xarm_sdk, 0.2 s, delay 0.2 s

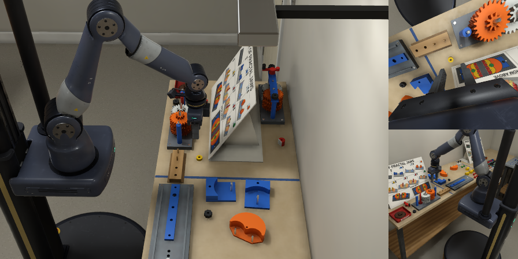R 465 104 923, 0 1 -100, 6 100 1, 38. Base. Camera 527 -1120 2022, -4 75 -67, 100 4 -2
arm.set_servo_cartesian([465.5, 103.9, 922.6, 179.5, -0.2, 176.3])
arm.set_gripper_position(295)
base.move(0.0, 0.0, 0.0)

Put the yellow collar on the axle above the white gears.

arm.set_servo_cartesian([472.2, 91.4, 862.5, 179.9, 0.0, 178.5])
base.move(0.2, 0.0, 0.0)
